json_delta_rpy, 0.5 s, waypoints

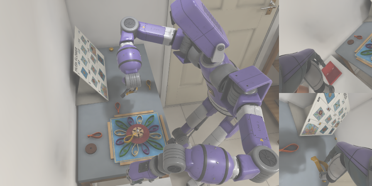R 371 -239 113, -41 -7 -91, 17 -98 -1, 14, tips 15 26 124, 16 66 126, 7 45 63, -10 43 56. L 579 283 222, 1 0 -100, -87 50 -1, 41, tips 15 -8 124, 15 -85 125, 6 -43 74, -10 -41 66. Base. Camera 742 634 1106, -29 -61 -74, -90 43 -1

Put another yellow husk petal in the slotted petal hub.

{"right": {"position": {"x": 21.7, "y": 148.7, "z": 3.7}, "rotation": {"roll": -0.8, "pitch": 4.2, "yaw": -31.4}, "grip": 0.00, "thumb": {"thumb_x": 0.7, "thumb_y": 8.2, "thumb_z": -1.8}, "index": {"index_x": 0.9, "index_y": -8.2, "index_z": -2.1}, "middle": {"middle_x": 0.0, "middle_y": 0.0, "middle_z": -0.1}, "ring": {"ring_x": 0.0, "ring_y": -0.4, "ring_z": 0.3}}, "left": {"position": {"x": -0.3, "y": 0.1, "z": -0.8}, "thumb": {"thumb_x": 0.0, "thumb_y": -0.1, "thumb_z": 0.0}, "index": {"index_x": 0.0, "index_y": 0.2, "index_z": 0.0}, "middle": {"middle_x": 0.0, "middle_y": 0.0, "middle_z": 0.1}, "ring": {"ring_x": 0.1, "ring_y": 0.1, "ring_z": -0.1}}, "base": {"forward": 0.0, "left": -0.1, "turn_left": 0.0}}
